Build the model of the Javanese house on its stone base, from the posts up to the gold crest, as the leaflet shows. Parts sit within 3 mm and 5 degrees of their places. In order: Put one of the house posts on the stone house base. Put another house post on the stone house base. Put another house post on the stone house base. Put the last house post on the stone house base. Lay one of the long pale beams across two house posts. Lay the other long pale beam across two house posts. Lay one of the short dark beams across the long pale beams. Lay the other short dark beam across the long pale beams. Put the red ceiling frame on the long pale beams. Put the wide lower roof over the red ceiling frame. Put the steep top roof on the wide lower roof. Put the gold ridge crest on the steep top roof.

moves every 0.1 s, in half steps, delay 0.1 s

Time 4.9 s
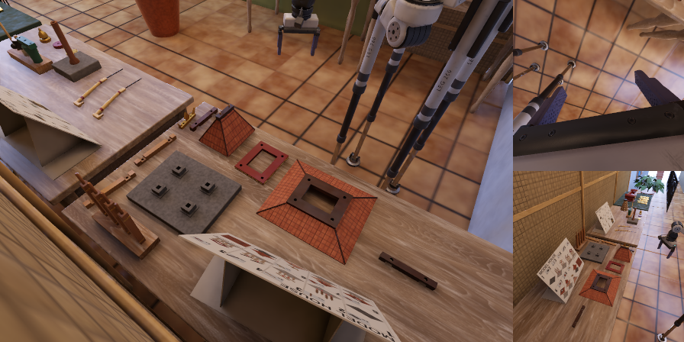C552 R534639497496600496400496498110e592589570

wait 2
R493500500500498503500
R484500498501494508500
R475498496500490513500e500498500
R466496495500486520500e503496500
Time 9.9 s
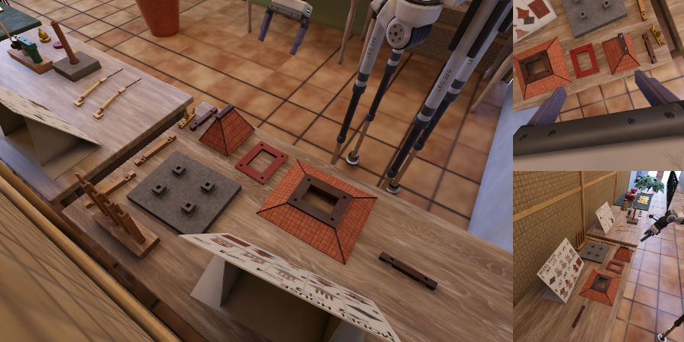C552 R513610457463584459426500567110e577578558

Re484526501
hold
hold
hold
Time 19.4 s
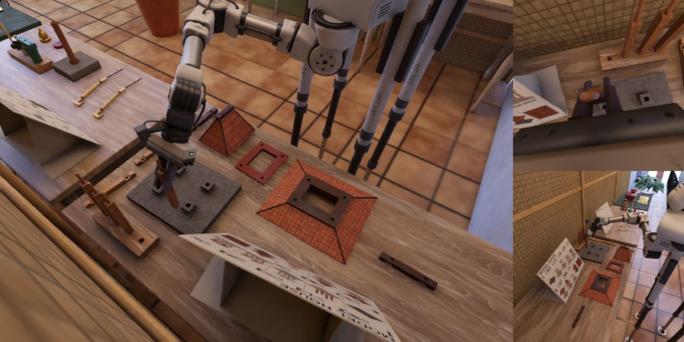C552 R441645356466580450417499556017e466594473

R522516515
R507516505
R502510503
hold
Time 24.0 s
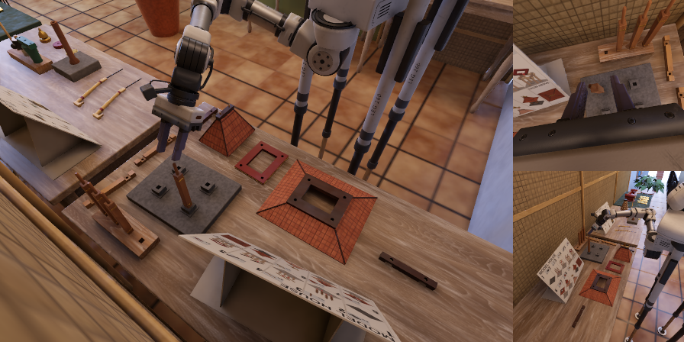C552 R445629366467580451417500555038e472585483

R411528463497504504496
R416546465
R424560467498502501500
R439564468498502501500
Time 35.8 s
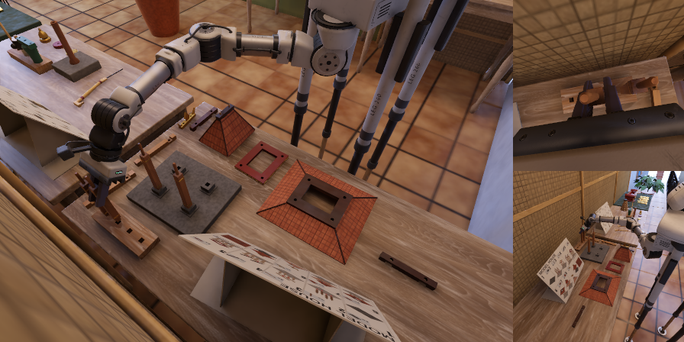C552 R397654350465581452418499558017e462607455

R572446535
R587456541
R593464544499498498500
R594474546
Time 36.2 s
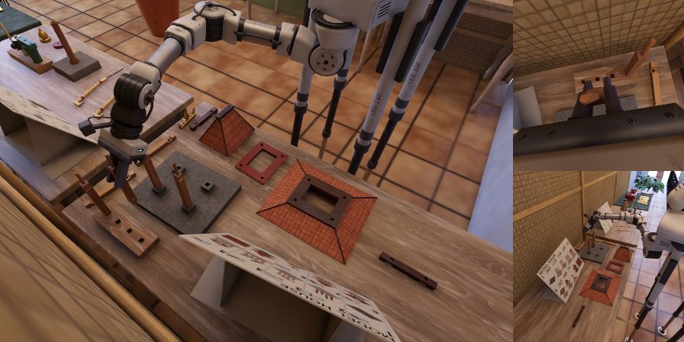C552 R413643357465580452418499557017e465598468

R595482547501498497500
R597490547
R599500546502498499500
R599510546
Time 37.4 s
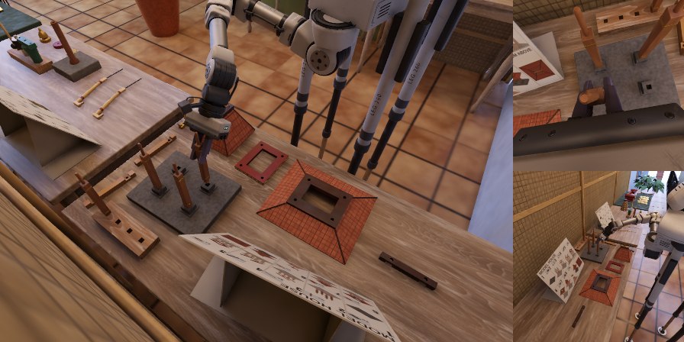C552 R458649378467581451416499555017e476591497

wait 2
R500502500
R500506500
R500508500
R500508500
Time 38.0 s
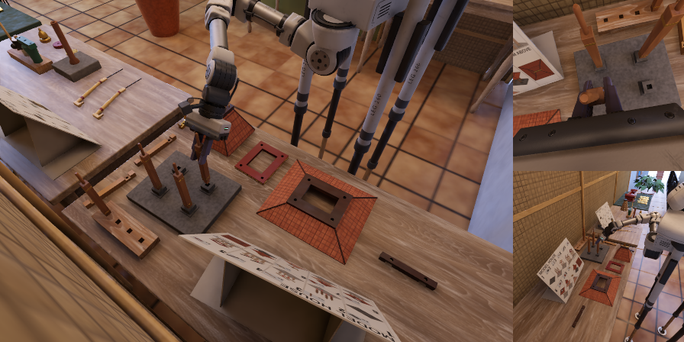C552 R458649378467581451416499555017e476591497

R500508500
R500508500
R500508500
R500508500
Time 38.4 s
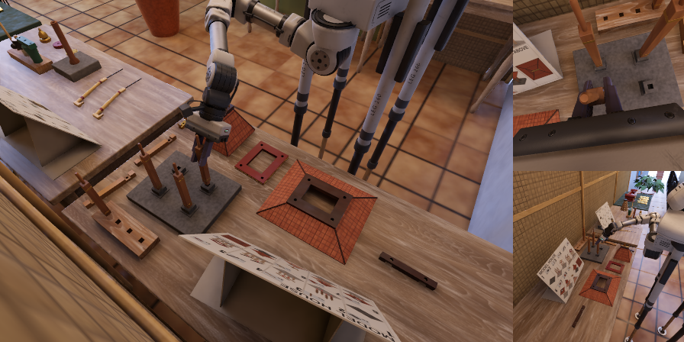C552 R458651378467581451416499555017e476592496

R500510500
R500510500
R500510500
R500510500
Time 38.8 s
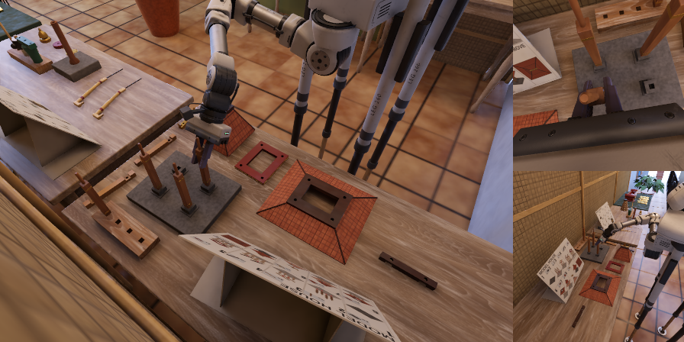C552 R458653378467581451416499555017e475594496

R500510500
R500510500
hold
hold
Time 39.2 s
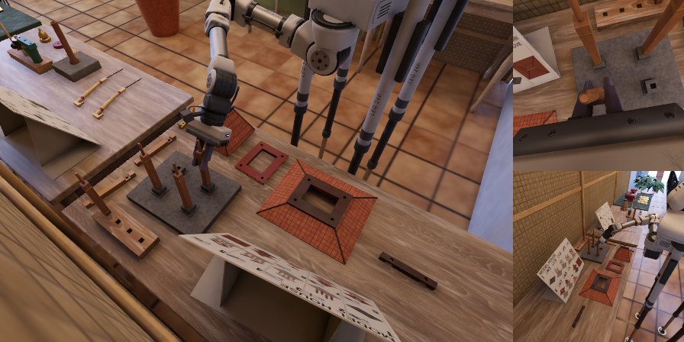C552 R458655378467581451416499555017e475595496

R500502500
hold
hold
R500502500500500500521
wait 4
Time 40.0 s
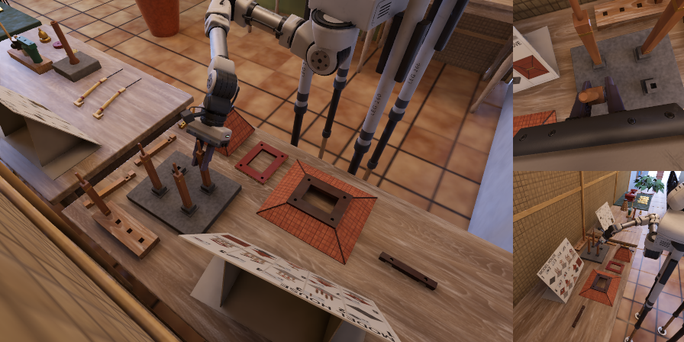C552 R458656378467581451416499555029e475595496

hold
hold
hold
hold
R504490507
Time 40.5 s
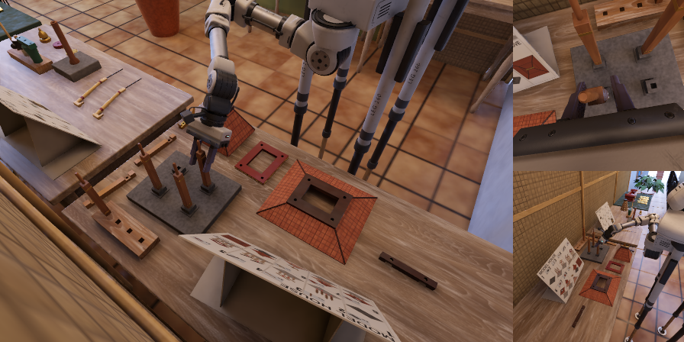C552 R458656378467581451416499555038e475595496

R509476516
R518452529e527464528
R521432538
R510414538
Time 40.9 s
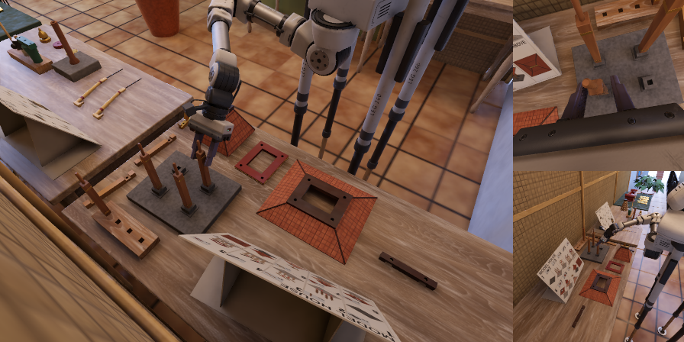C552 R459652381467581451416499555038e478591500

R492404530
R462410514500502500500
R436422499
R413448484500502500500
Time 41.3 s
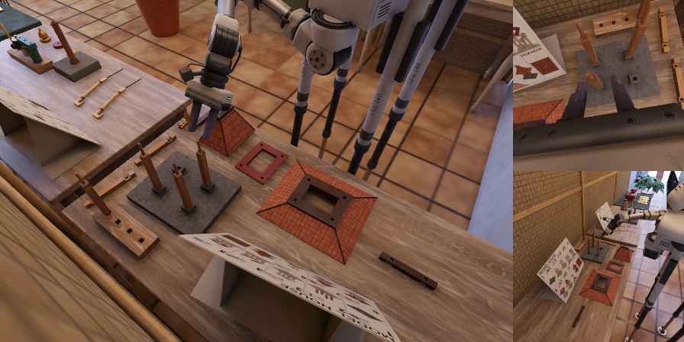C552 R458631388467581451417499555038e486583507

R399472476500502500500
R395492472500502500500
R394504470
R396516466498502501500
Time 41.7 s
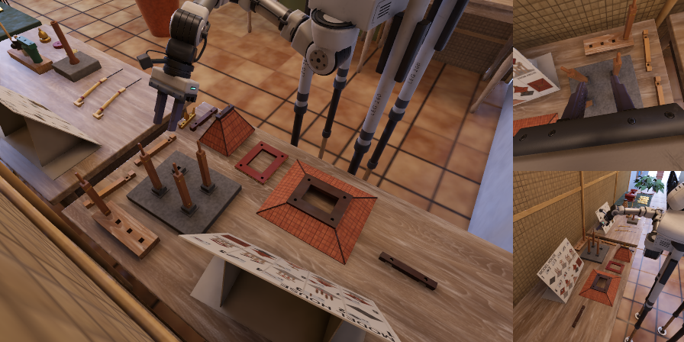C552 R438623384467581451417500556038e480584499

R397526464
R400536464499504503500
R404544464
R409554464
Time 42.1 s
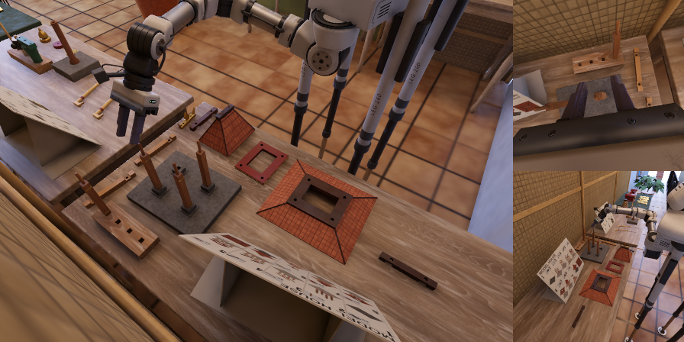C552 R415628377466581451418500557038e472590487

R415560463
R426562461
R438558463
R459546472
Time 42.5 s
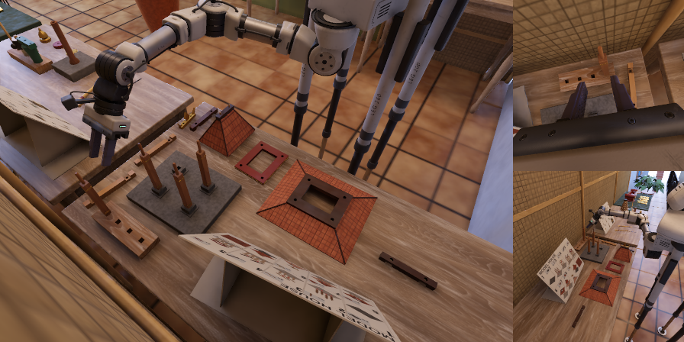C552 R399638370466581452418500558038e465599473

R479530482
R491516491
hold
hold
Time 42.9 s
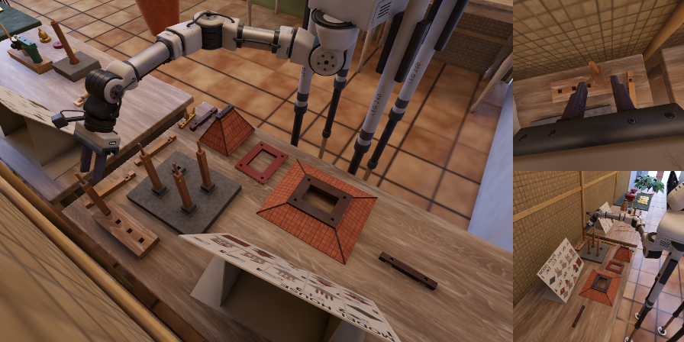C552 R391647365465580452418500558038e464604467

hold
R497510495
R493520488
R488534479
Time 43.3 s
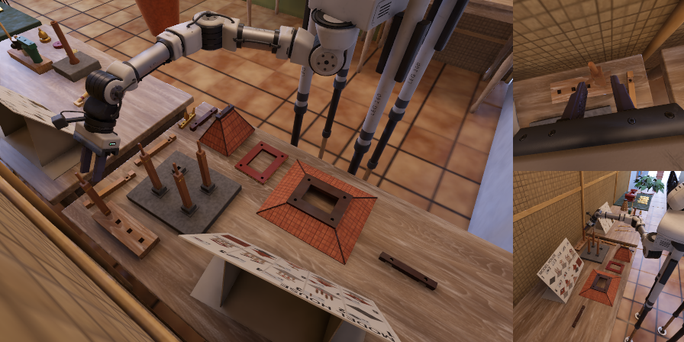C552 R391648364465580452419499558038e463604466

R483544473498502501500
R481544474
R486536478
R488526484
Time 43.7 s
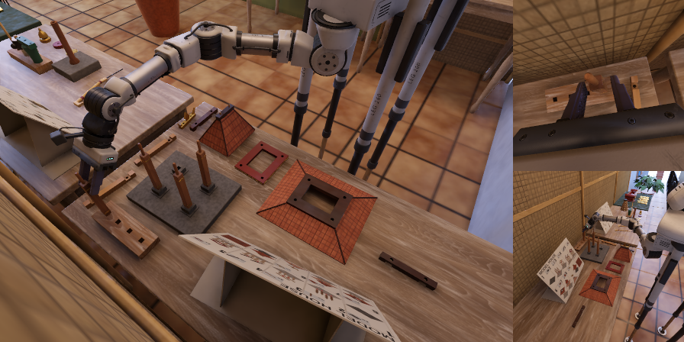C552 R387656359465580451419500559038e462609460

R490520487
R496512493
hold
hold
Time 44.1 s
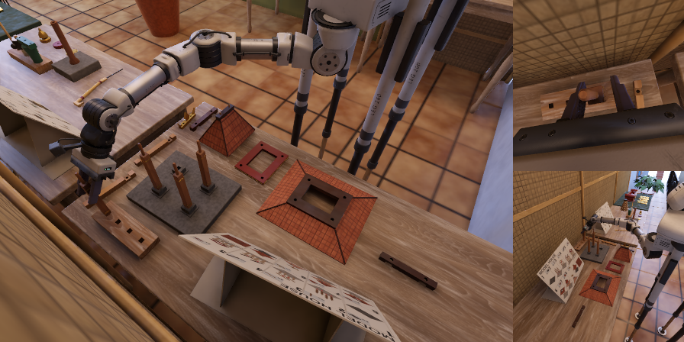C552 R385661356464580451419500559038e462612456

R498498501501500502462
hold
hold
hold
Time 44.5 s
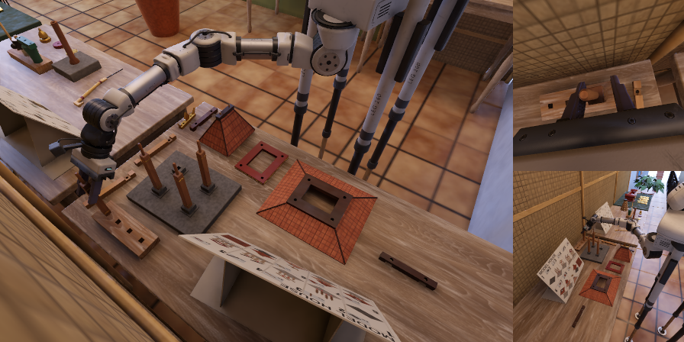C552 R385661357464580452419499559038e462612456

hold
hold
hold
hold
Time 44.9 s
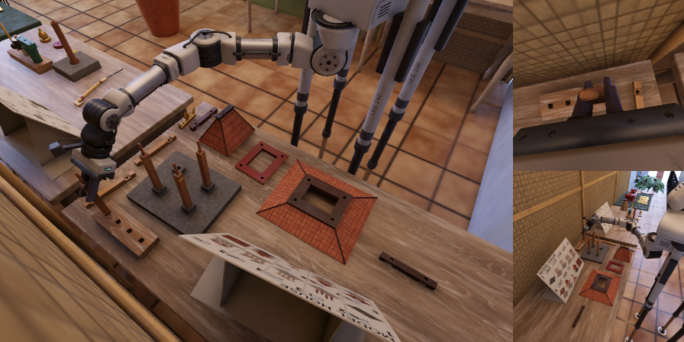C552 R385661357464580452419499559017e462612456

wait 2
R500488500
R500472500
R504452503
R510434506
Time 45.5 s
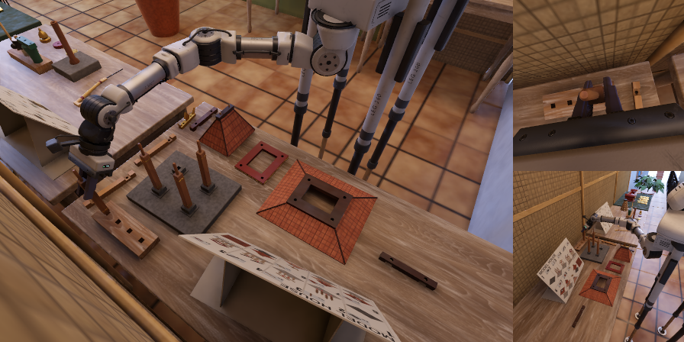C552 R385657357464580452419499559017e462610456

R521416513
R531406522
R536402528499498498500
R541404528
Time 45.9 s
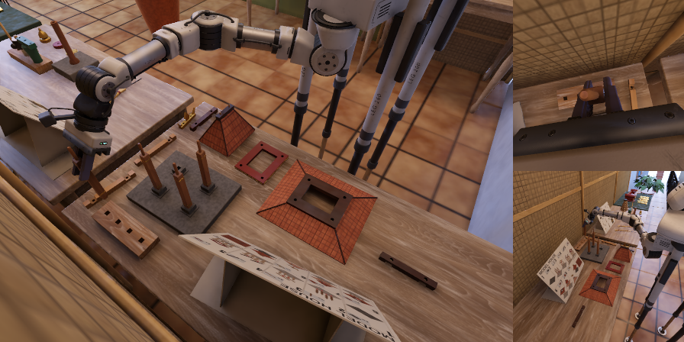C552 R390638360464580452419499559017e463601461

R541406528
R543406528
R545406532
R549410534
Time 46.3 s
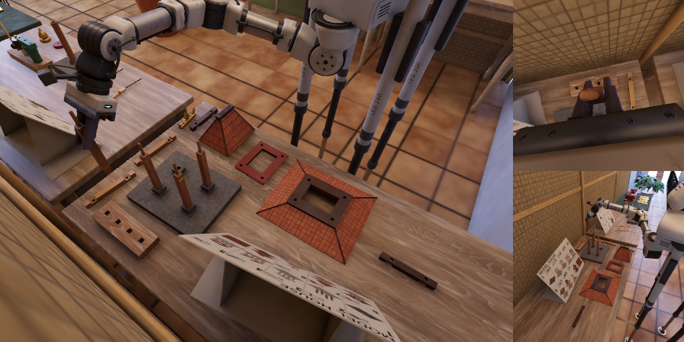C552 R400617366464579451419499558017e467590469

R555418540502498499500
R562426545
R571444554e523494561
R577466560500498500500e522512572
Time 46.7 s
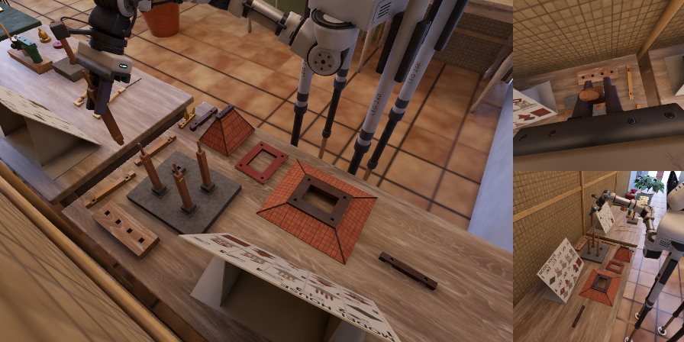C552 R413600375464580451418499557017e473580479

R575502564
R571534561499496498500
R555566549
R537590537
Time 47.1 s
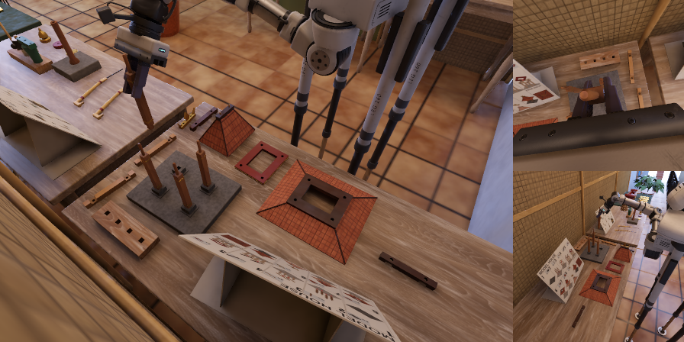C552 R429602388465579450417498556017e479583496

R522604522
R511608515
R506608510
R502606508500498500500
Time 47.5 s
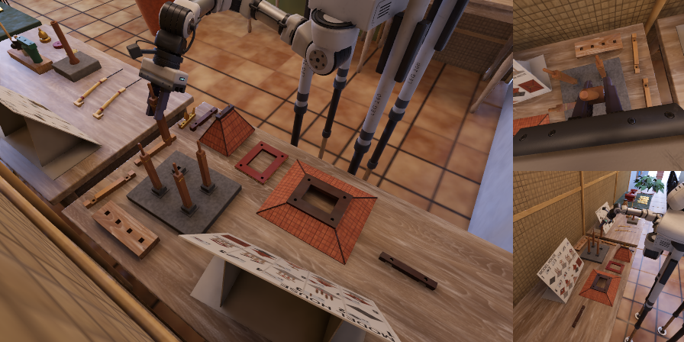C552 R433625393465580450417499556017e482593506

R502598508
R501586506
R502560503
R501534502
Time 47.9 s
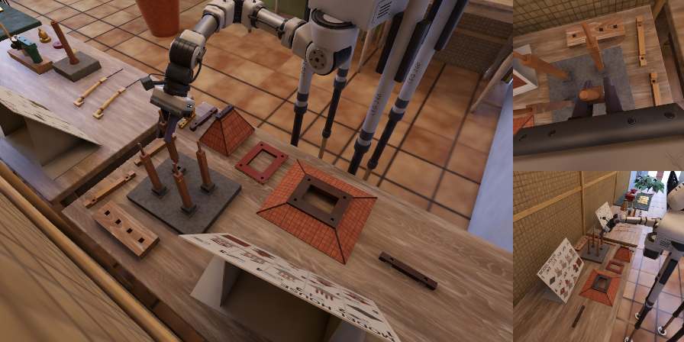C552 R433644394466580450417499555017e482603509

R500516500
R500508500
hold
hold
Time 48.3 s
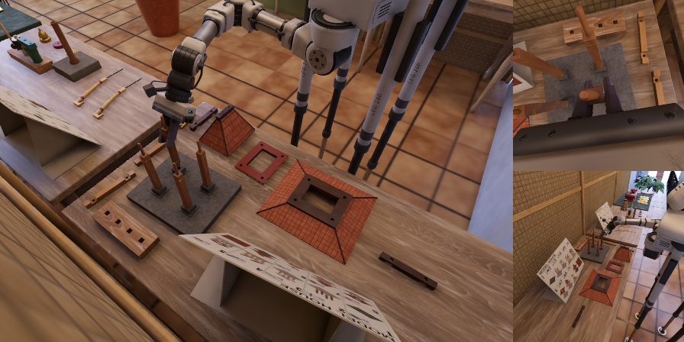C552 R433649394466580450417499555017e482606509

hold
R500500500
R501504502
R499506503
R499506503
R499506503
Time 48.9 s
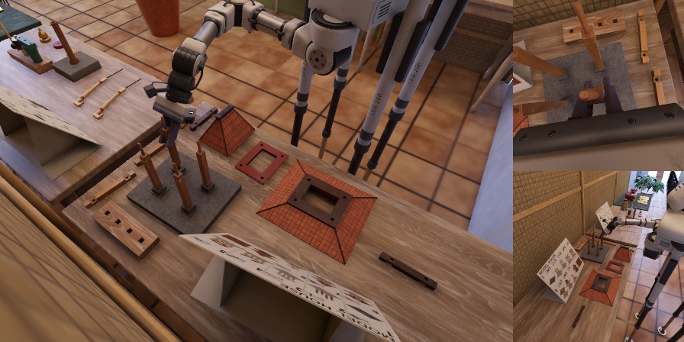C552 R433650395466580450417499555017e482606509

R500508500
R500510500
R500510500
R500510500
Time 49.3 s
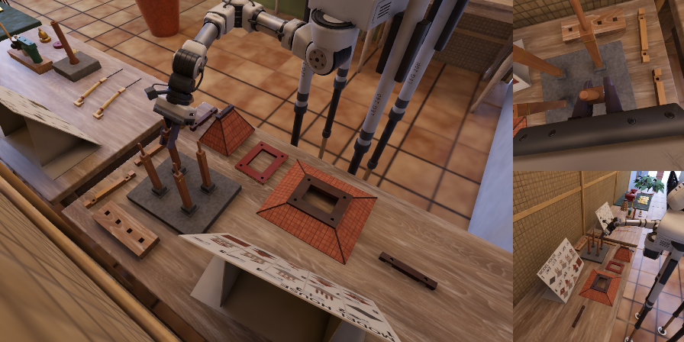C552 R433652395466580450417499555017e482607510

R502510499
R502510499
R500510500
R500510500
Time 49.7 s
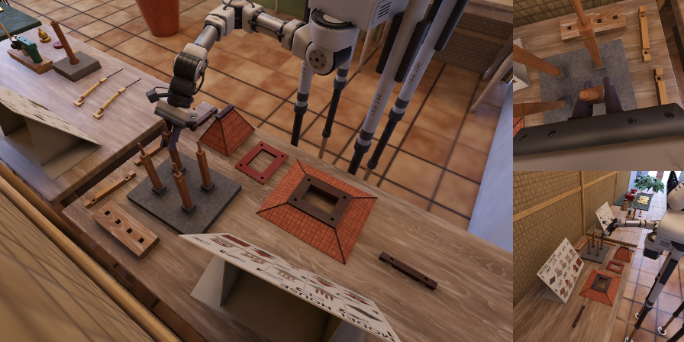C552 R433654395466580450417498555017e482608510

R500510500
R500508500499500498500
hold
hold
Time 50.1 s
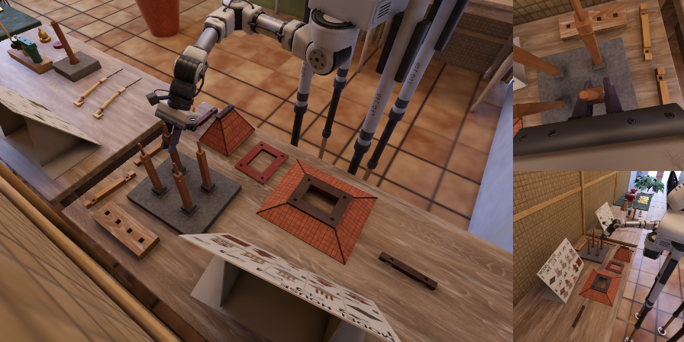C552 R433656395466580450417499555017e482609510

hold
hold
R500500500500500500521
hold
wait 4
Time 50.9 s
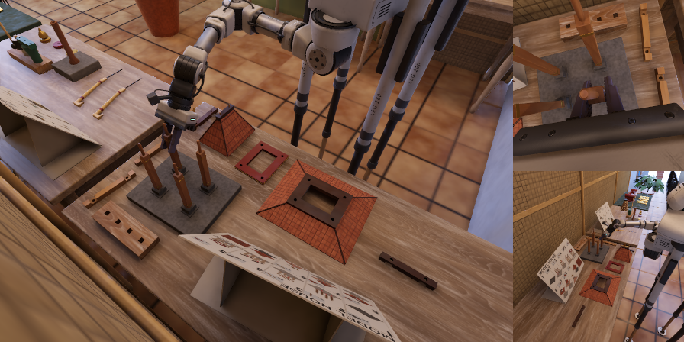C552 R433656395466580450417499555020e482609510

hold
hold
hold
hold
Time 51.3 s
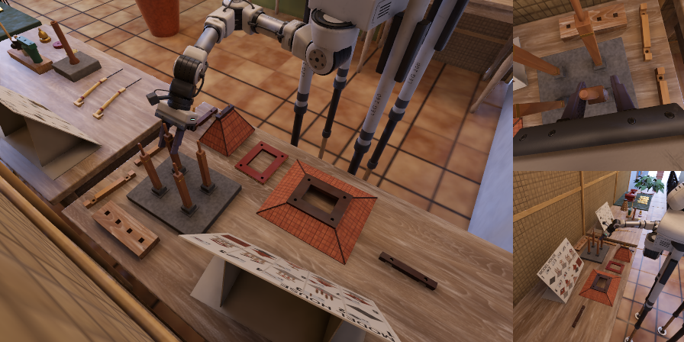C552 R433656395466580450417499555038e482610510

R506490506
R511478515
R518456529
R523434537
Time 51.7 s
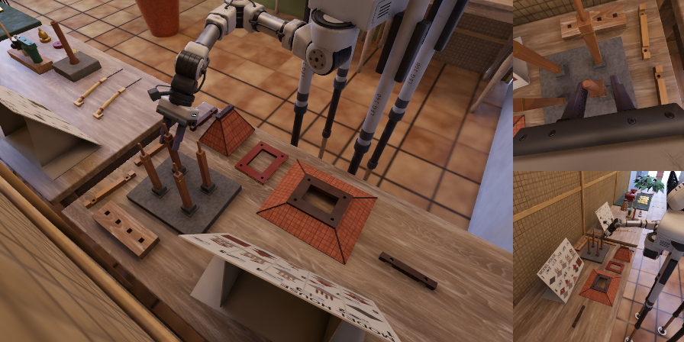C552 R434652397466580450417499555038e483608511

R520416539500502500500
R508410535502504499500
R472422516501506497500
R431442495499510498500
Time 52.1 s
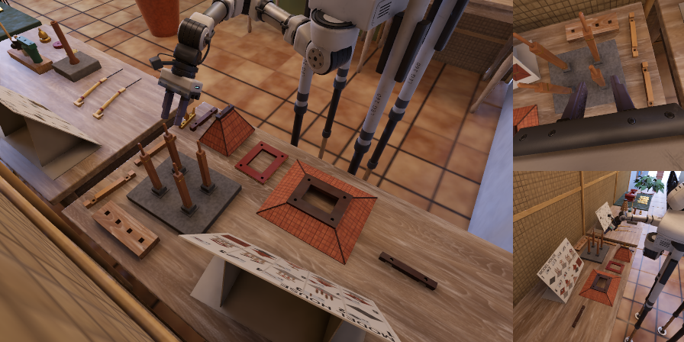C552 R437634405465580451418499557038e490600517

R407476481500510500500
R399508476500508500500
R407540477500508500500
R417564478
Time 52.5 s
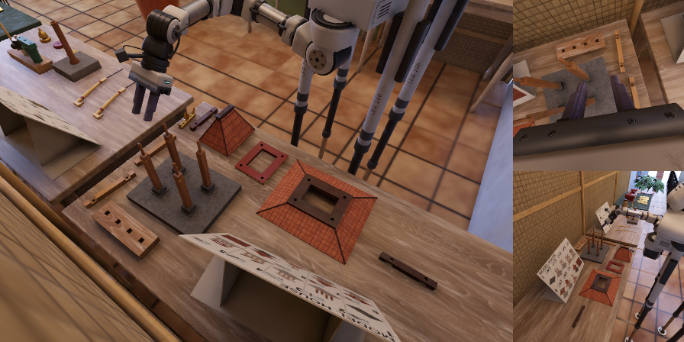C552 R418631401463580453422500562038e483597509

R427580479499506503500
R436590481
R445594483501504502500
R447598484
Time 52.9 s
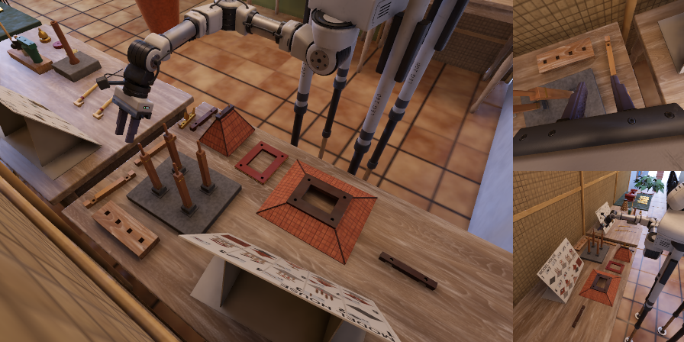C552 R402648397461580454424500565038e475605500

R449598483498502501500
R451598482498502501500
R456592479
R462580478501502502500
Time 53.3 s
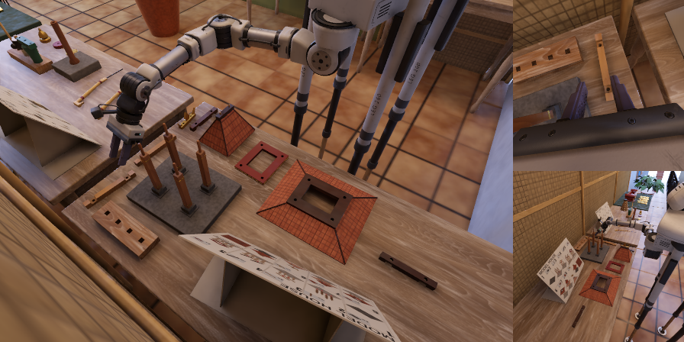C552 R391668393460580455425500566038e471617492

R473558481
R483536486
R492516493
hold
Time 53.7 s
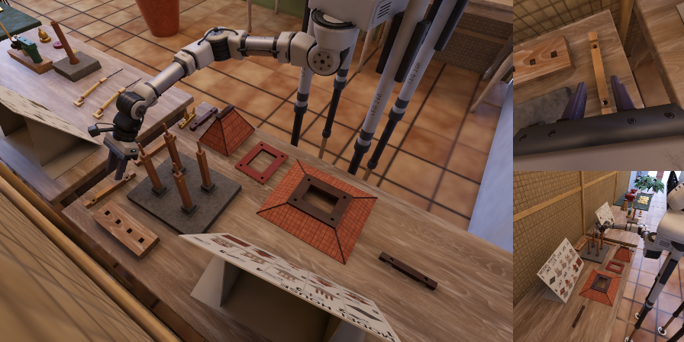C552 R386679390460580455426500567038e468624484

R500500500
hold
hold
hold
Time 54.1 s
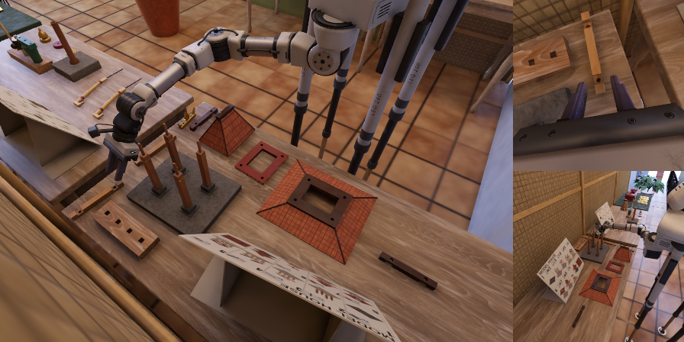C552 R386679390459580455426500567038e468624484

hold
R494500490
R486502478
R472502463498498501500
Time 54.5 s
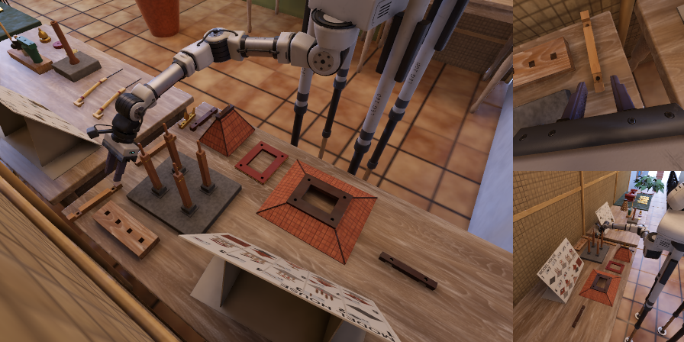C552 R385679388459580455425500567038e468624483

R465502453
R469502458
R480500472
R490498487499500503500
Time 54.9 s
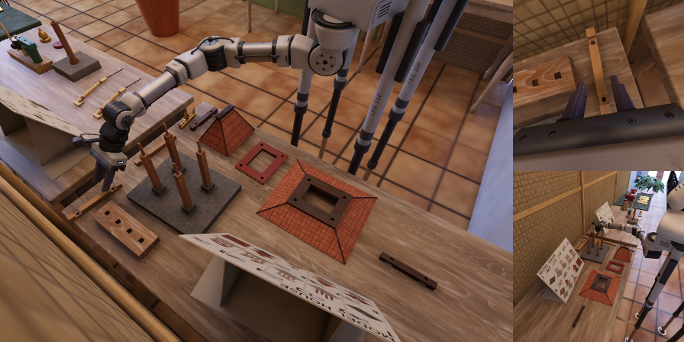C552 R378680380460579454425500566038e465625472

hold
hold
hold
R496506497
R492514493
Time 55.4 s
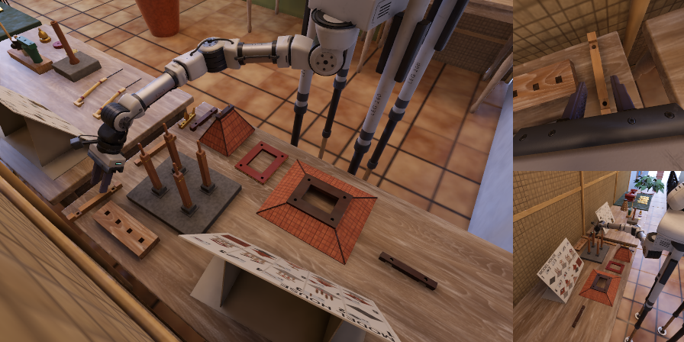C552 R377680379459579454425499566038e464625470

R485526485499500498500
R480534481
R481536478
R485532481500500500500
